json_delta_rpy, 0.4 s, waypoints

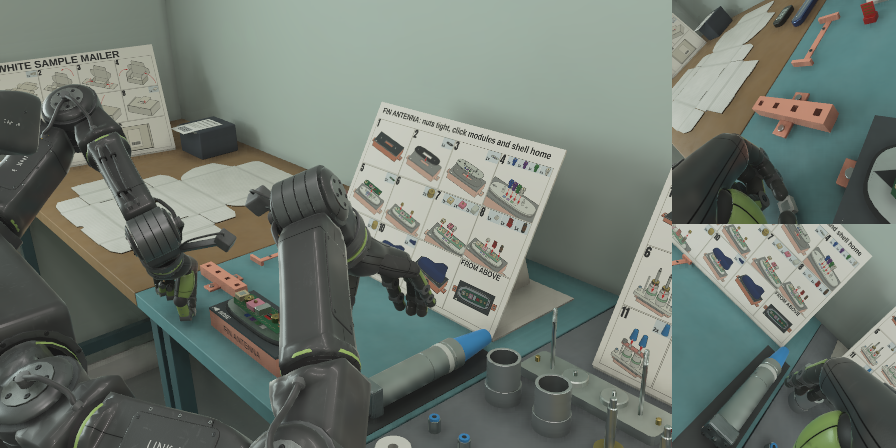R 410 -274 152, 0 1 -100, 98 18 1, 96, tips 15 -12 123, 21 106 124, 4 106 125, -13 107 122, -28 104 102. L 358 157 0, 0 1 -100, -55 -83 -1, 3, tips 18 -31 107, 19 -56 109, 6 -44 72, -10 -40 63, -21 -39 57. Base. Camera -93 -928 641, 53 75 -40, 80 -59 -6

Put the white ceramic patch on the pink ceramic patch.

{"right": {"position": {"x": 0.0, "y": 0.1, "z": 0.0}, "thumb": {"thumb_x": 0.0, "thumb_y": 0.1, "thumb_z": 0.0}}, "left": {"position": {"x": -0.4, "y": -0.1, "z": 14.2}, "grip": 0.00, "thumb": {"thumb_x": -0.3, "thumb_y": -2.7, "thumb_z": -2.1}, "index": {"index_x": 1.1, "index_y": 7.1, "index_z": -3.4}, "middle": {"middle_x": 0.0, "middle_y": -0.1, "middle_z": -4.8}, "ring": {"ring_x": 0.0, "ring_y": 0.1, "ring_z": -4.1}, "little": {"little_x": 0.2, "little_y": 0.0, "little_z": -3.0}}, "base": {"forward": 0.1, "left": 0.0, "turn_left": 0.0}}
